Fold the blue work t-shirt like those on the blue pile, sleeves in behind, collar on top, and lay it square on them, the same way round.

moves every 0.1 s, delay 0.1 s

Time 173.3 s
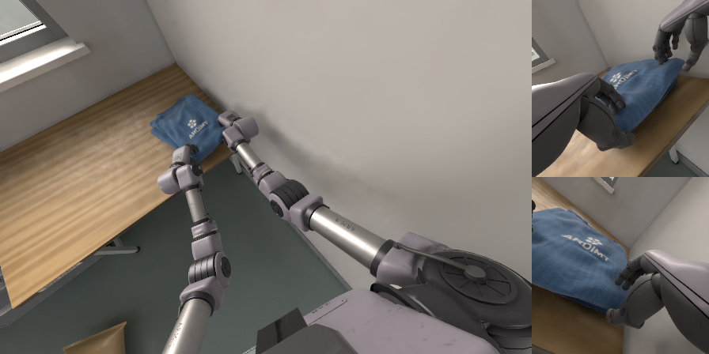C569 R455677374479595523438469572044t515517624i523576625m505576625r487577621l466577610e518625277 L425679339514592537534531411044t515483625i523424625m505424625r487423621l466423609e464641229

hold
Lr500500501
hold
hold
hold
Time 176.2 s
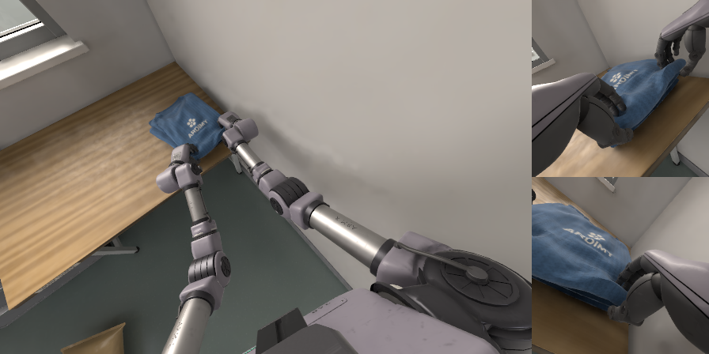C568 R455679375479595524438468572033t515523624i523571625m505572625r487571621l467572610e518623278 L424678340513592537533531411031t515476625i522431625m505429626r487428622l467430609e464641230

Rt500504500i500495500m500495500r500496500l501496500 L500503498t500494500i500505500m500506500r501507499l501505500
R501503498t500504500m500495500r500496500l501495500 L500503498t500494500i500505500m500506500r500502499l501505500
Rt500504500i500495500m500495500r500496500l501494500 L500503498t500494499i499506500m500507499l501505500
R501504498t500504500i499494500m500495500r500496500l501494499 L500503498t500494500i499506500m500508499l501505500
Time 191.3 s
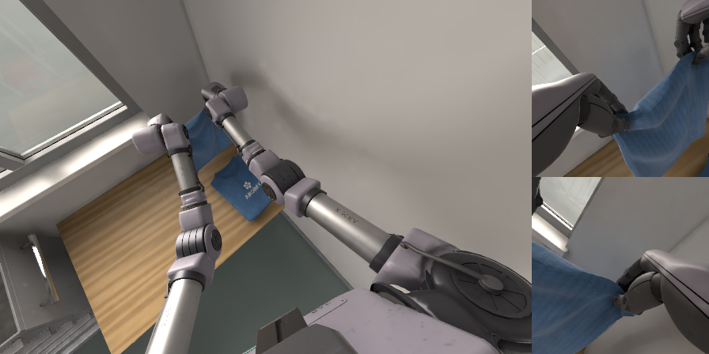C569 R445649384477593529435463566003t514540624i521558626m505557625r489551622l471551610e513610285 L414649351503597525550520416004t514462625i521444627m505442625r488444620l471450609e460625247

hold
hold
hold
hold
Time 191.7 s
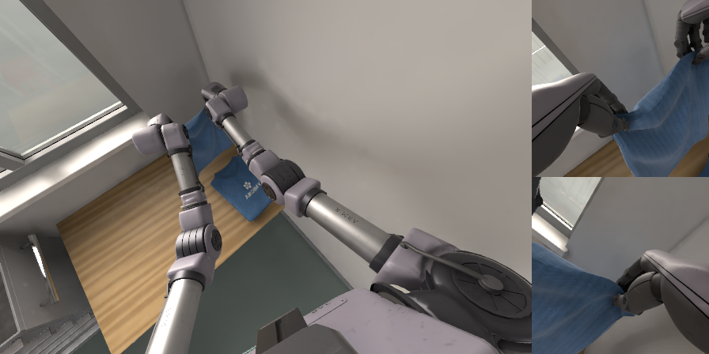C569 R445649384477593529435463566003t514540624i521558626m505557625r489551622l471551610e513610285 L414649351503597525550520416004t514462625i521444627m505442625r488444620l471450609e460625247

hold
hold
hold
hold
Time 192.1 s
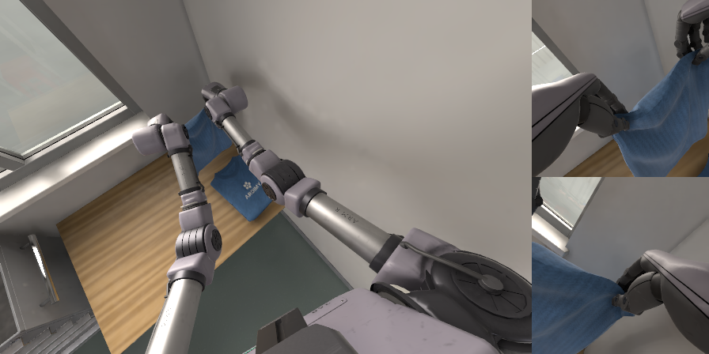C569 R445649384477593529435463566003t514540624i521558626m505557625r489551622l471551610e513610285 L414649351503597525550520416004t514462625i521444627m505442625r488444620l471450609e460625247

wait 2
B503501500
B512503500
B520505500
B519505500
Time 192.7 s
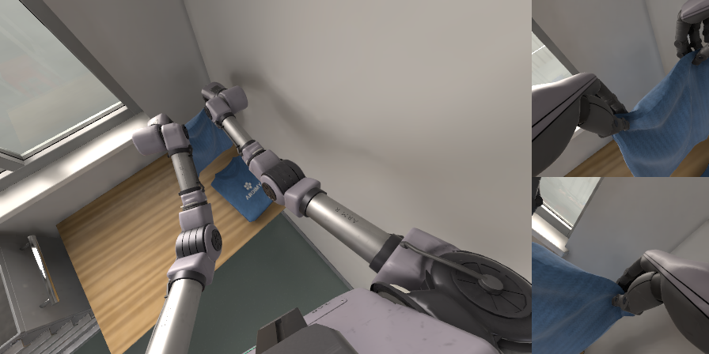C569 R445649383477593528435464566003t514540624i521558626m505557625r489551622l471551610e514610284 L414649350503597525550520416004t514462625i521444627m505442625r488444620l471450609e460625246

hold
hold
hold
hold
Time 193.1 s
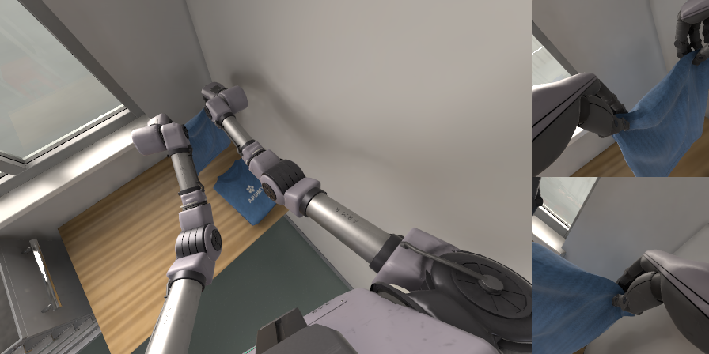C569 R445649384477593528435464566003t514540624i521558626m505557625r489551622l471551610e513610285 L414649350503597525550520416004t514462625i521444627m505442625r488444620l471450609e459625247

hold
hold
hold
hold
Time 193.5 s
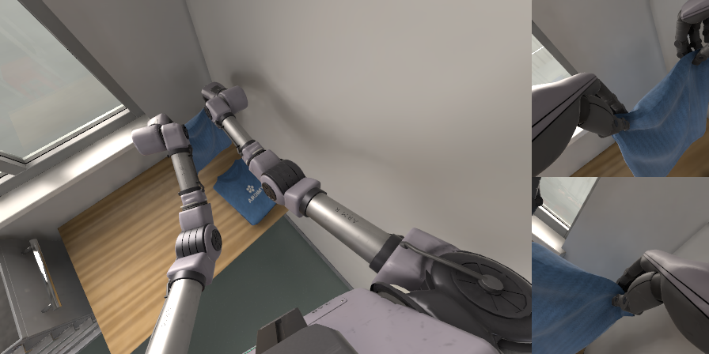C569 R445649384477593529435464566003t514540624i521558626m505557625r489551622l471551610e513610285 L414649351503597525550520416004t514462625i521444627m505442625r488444620l471450609e460625247

R500500500 L500500500
R500504500e500504500 L500504500e500504500
R500511500e500511500 L500511500e500511500
R500518500e500518500 L500518500e500518500
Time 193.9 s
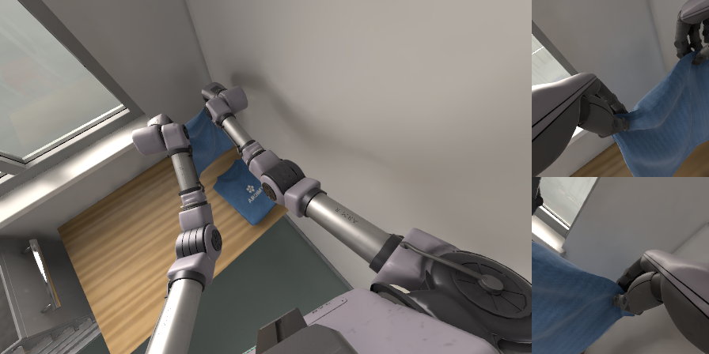C568 R445649384477593529435463566003t514540624i521558626m505557625r489551622l471551610e513609285 L414649351503597525550520416004t514462625i521444627m505442625r488444620l471450609e460624247

R500522500e500521500 L500523500e500522500
R500526500e500521501 L500526500e500523499
R500525500e500521500 L500524500e500522499
R500522500e500521500 L500521500e500521500
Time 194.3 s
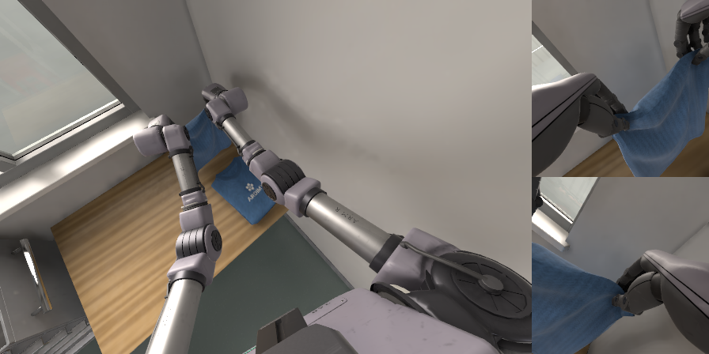C569 R445651384477593529435464566003t514540624i521558626m505557625r489551622l471551610e513609285 L414651351503597525550520416004t514462625i521444627m505442625r488444620l471450609e460624247

R500520501e500521500 L499521500e500521500
R500521500e500521500 L500521500e500521500
R500521500e500521500 L500521500e500521500
R500520500e500521500 L500520500e500521500
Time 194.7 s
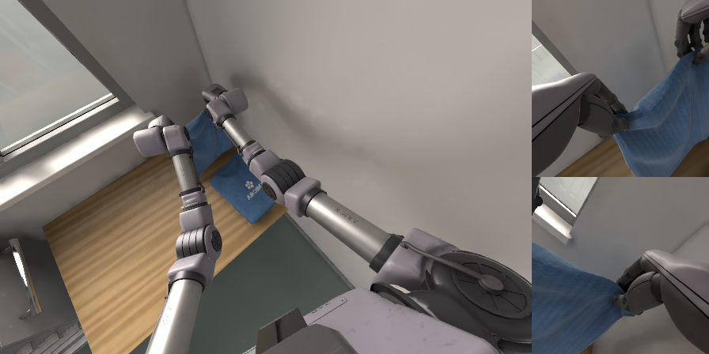C569 R445651384477593529435464566003t514540624i521558626m505557625r489551622l471551610e513609285 L414651351503597525550520416004t514462625i521444627m505442625r488444620l471450609e460624247

R500519500e500521500 L500520500e500521500
R500520500e500521500 L500519500e500520500
R500520500e500521500 L500519500e500520500
R500516500e500521500 L500516500e500520501
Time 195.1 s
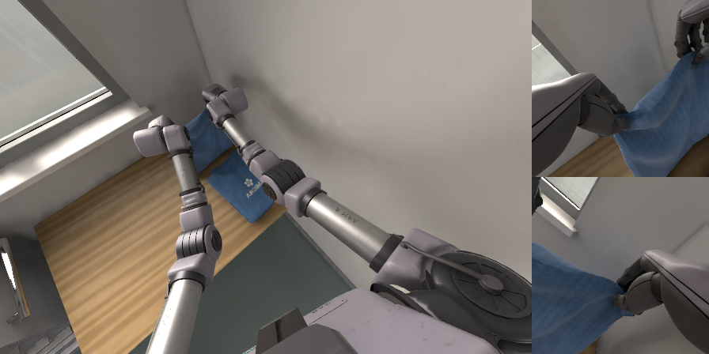C569 R445651384477593529435464566003t514540624i521558626m505557625r489551622l471551610e513609285 L414651351503597525550520416004t514462625i521444627m505442625r488444620l471450609e460624247

R500510500e500517500 L500510500e500516501
hold
L500500501
hold
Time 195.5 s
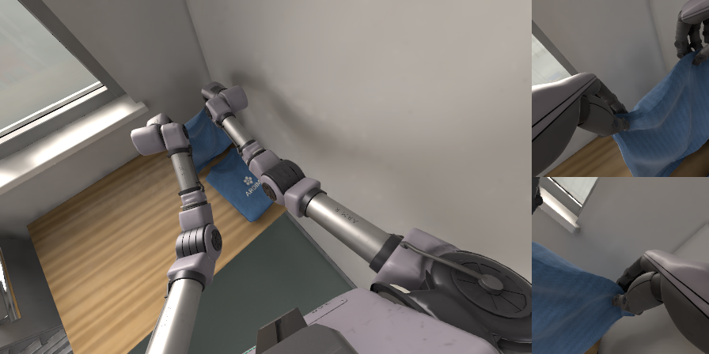C569 R445649384477593529435463566003t514540624i521558626m505557625r489551622l471551610e513610285 L414649350503597525550520416004t514462625i521444627m505442625r488444620l471450609e460625247

hold
R500501500
hold
hold
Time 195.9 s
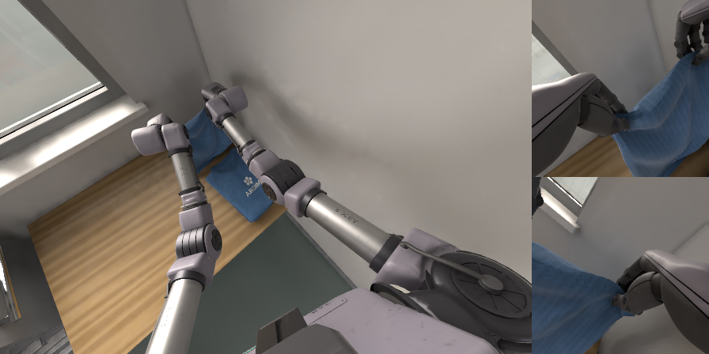C569 R445649384477593529435464566003t514540624i521558626m505557625r489551622l471551610e513610285 L414649351503597525550520416004t514462625i521444627m505442625r488444620l471450609e460625247

hold
hold
hold
hold
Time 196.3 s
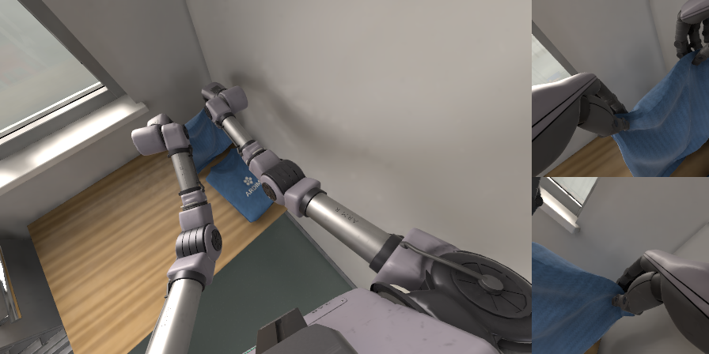C569 R445649384477593529435463566003t514540624i521558626m505557625r489551622l471551610e513610285 L414649351503597525550520416004t514462625i521444627m505442625r488444620l471450609e460625247

B495498500
B484494500
B471488500
B458482500
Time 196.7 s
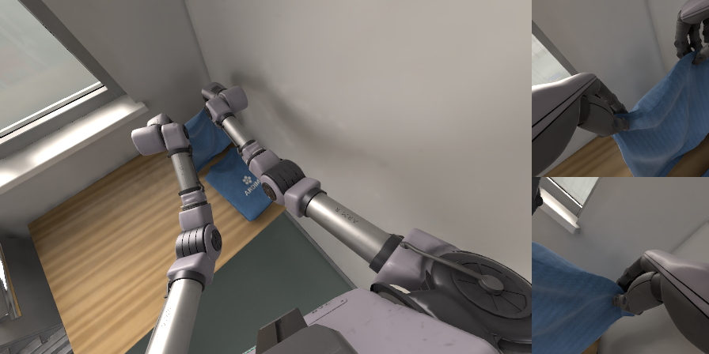C568 R445649384477593529435463566003t514540624i521558626m505557625r489551622l471551610e512610286 L414649351503597525550521416004t514462625i521444627m505442625r488444620l471450609e459625248

B450479500
B445477500
B446478500
B450479500
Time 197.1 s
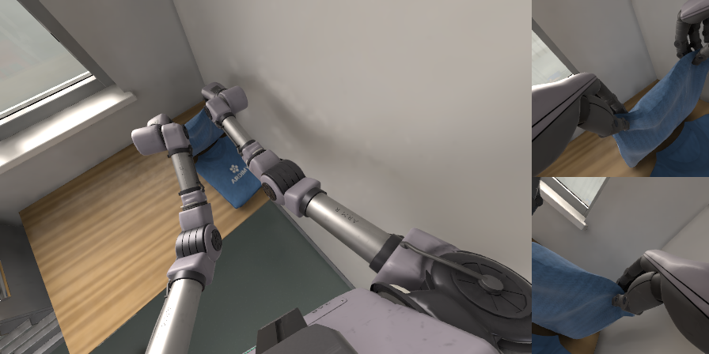C569 R445649384477593528435464566003t514540624i521558626m505557625r489551622l471551610e510610287 L414649351503597525550520416004t514462625i521444627m505442625r488444620l471450609e457625250

B459483500
B470488500
B485494500
hold
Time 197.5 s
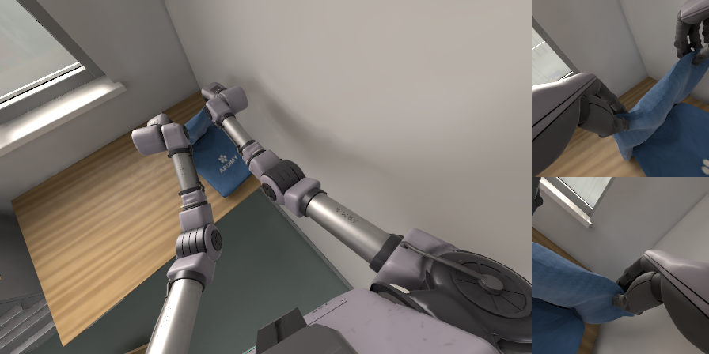C569 R446649383477593528435464566003t514540624i521558626m505557625r489551622l471551610e512610286 L414650350503597525550520416004t514462625i521444627m505442625r488444620l471450609e459625248

hold
hold
hold
hold
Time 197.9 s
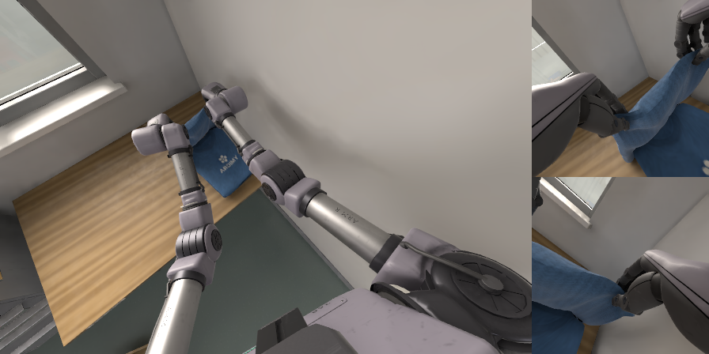C569 R445649384477593529435463566003t514540624i521558626m505557625r489551622l471551610e513610285 L414649351503597525550520416004t514462625i521444627m505442625r488444620l471450609e460625247

hold
hold
hold
hold
hold
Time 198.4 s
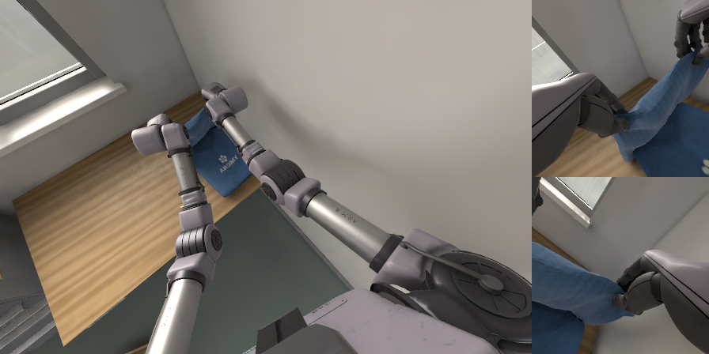C569 R445649384477593529435463566003t514540624i521558626m505557625r489551622l471551610e513610285 L414649351503597525550520416004t514462625i521444627m505442625r488444620l471450609e460625247

R501501499 L501501500
R502503499 L502503499
R503507497499500499500 L503507497499501499500
R505510496 L504510496499502498500
R506513494499500499500 L505513494499502497500
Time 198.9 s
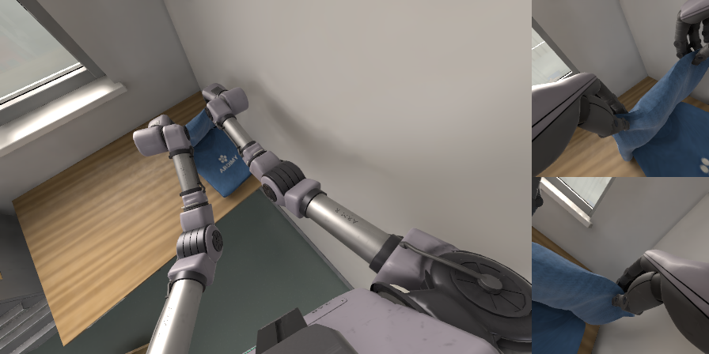C569 R446651383477593528435464567003t514540624i521558626m505557625r489551622l471551610e513611285 L415651350504597525550520416004t514462625i521444627m505442625r488444620l471450609e460626247

R508516493498500498500 L507516493499503497500
R509518493498500498500 L508518493499503497500
R510519493498501498500 L509520493499503496500
R510520492498501498500 L509520492498504496500
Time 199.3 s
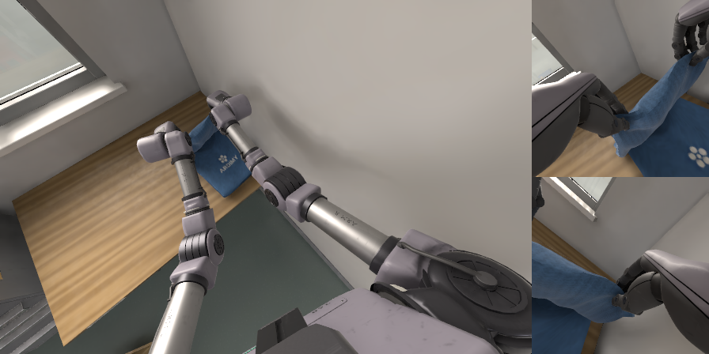C569 R449657380480594526434467567003t514540624i521558626m505557625r489551622l471551610e515616282 L418657347509597523547517413004t514462625i521444627m505442625r488444620l471450609e461629244

R509521492498500498500 L508521492498504496500
R508521492498500498500 L508521493499503496500
R508520493498500498500 L508521493499503496500
R509521493498500498500 L507522492498504496500
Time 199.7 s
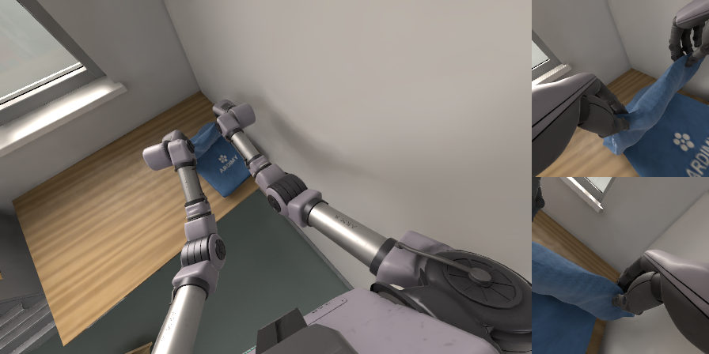C569 R453666377483596523433471569003t514540624i521558626m505557625r489551622l471551610e517621279 L422666344516597521544512411004t515462625i521444627m505442625r488444620l471450609e461632241

R508521493498501498500 L507520493498503496500
R508522493498501497500 L507521493498503497500
R507521493498501497500 L508522493498503497500
R508521493498501498500 L507522494498503496500
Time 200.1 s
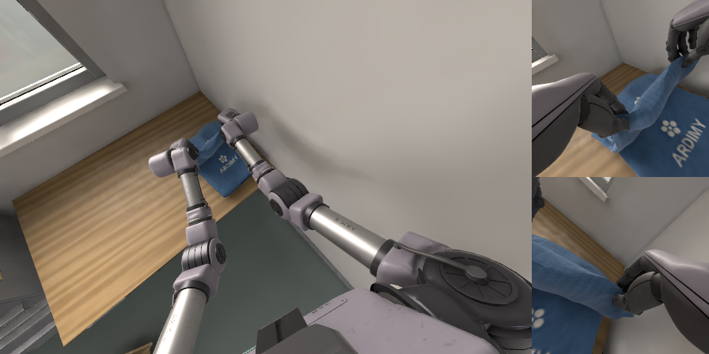C569 R457675374486597521433475570003t514540624i521558626m505557625r489551622l471551610e518624277 L425676341522596517540507409004t515462625i521444627m505442625r488445620l471450609e461634238

R507522493498500498500 L507521494498503496500
R507521493498500498500 L506520494498503497500
R506518495498501498500m500488495 L506518495498503497500
R505515496499501498500 L504515496499503498500
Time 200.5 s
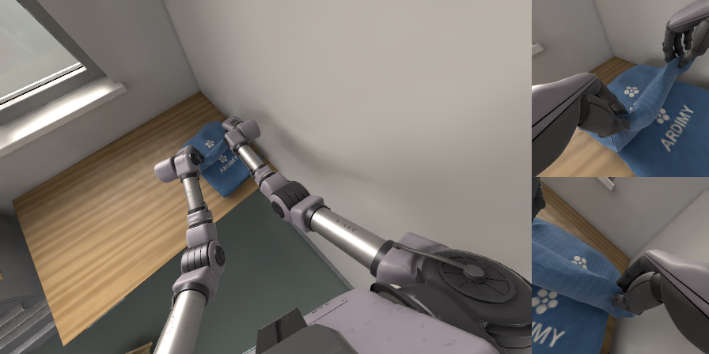C569 R461685370489598518433480571003t514540624i521558626m505557625r489551622l471551610e520626276 L429685338527595513536503407004t515462625i521444627m505442625r488445620l471450609e460635237

R503512497499500498500 L503512496499502498500
R502508497 L502508497
R501504499 L502505499
R501503500 L501503500500501500500
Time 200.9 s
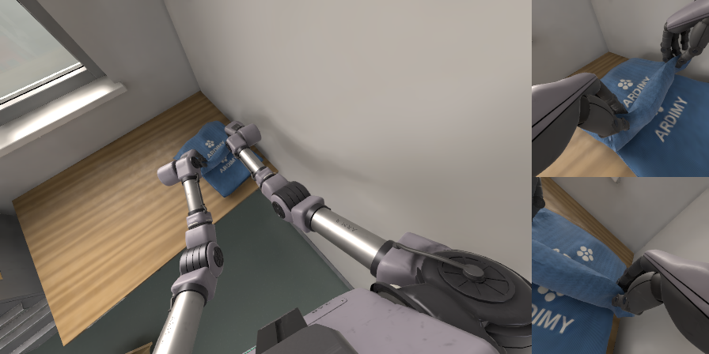C569 R462690369492598516433482572003t514540625i521558626m505557626r489551621l471551610e520626276 L430690336530595511533500406004t515462625i521444627m505442625r488445620l471450609e459636236

L501501500
hold
R500499500
hold
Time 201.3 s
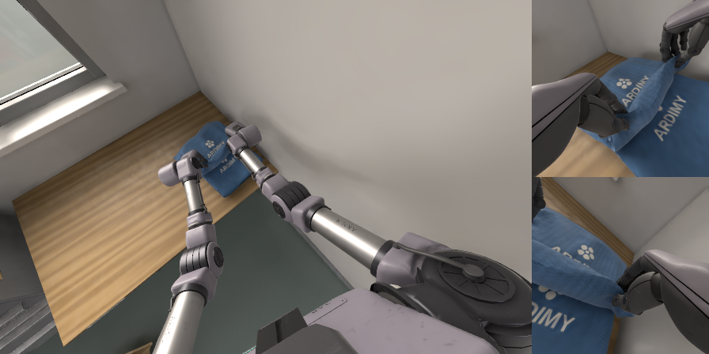C569 R462691369492598516433482572003t514540625i521558626m505557626r489551621l471551610e520626276 L431691336530595511533501406004t515462625i521444627m505442625r488445620l471450609e459636236

hold
hold
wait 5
B495498500
B482493500
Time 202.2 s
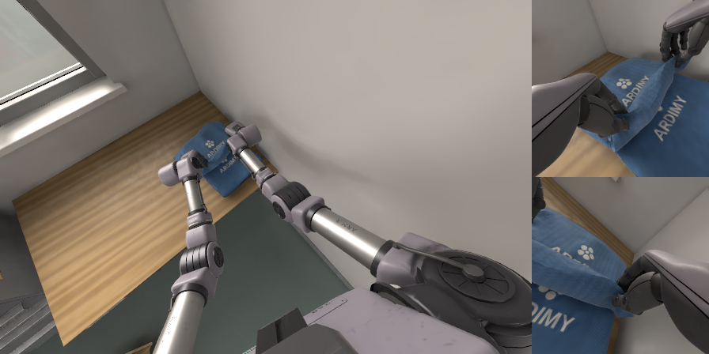C568 R462691369492598517433482572003t514540625i521558626m505557626r489551621l471551610e520627276 L431691336530595511533501406004t515462625i521444627m505442625r488445620l471450609e459636236

B468486500
B458482500
B458483500
B467487500
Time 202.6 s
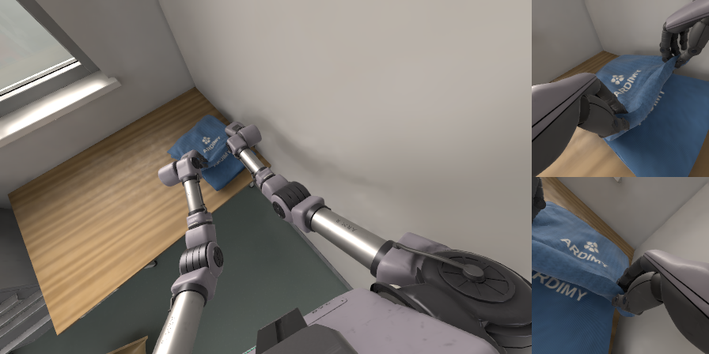C569 R463691369492598516432483572003t514540625i521558626m505557625r489551622l471551610e518626278 L431691336531595511533500405004t515462625i521444627m505442625r488445620l471450609e457636238

L497498501500500500500 B482492500
hold
hold
hold
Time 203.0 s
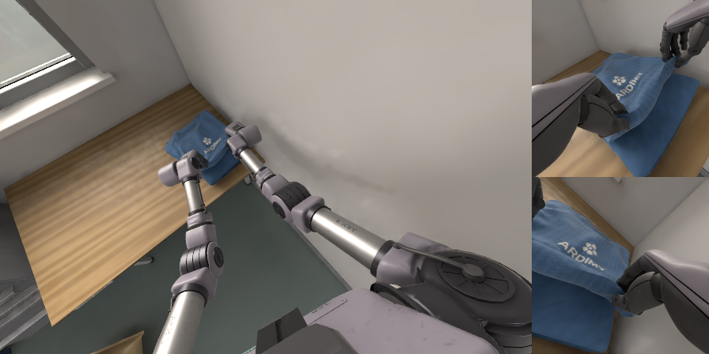C569 R463691369492598517433482572003t514540625i521558626m505557625r489551621l471551610e520627276 L431691336531595511533501406004t515462625i521444627m505442625r488445620l471450609e459636236

hold
hold
hold
hold
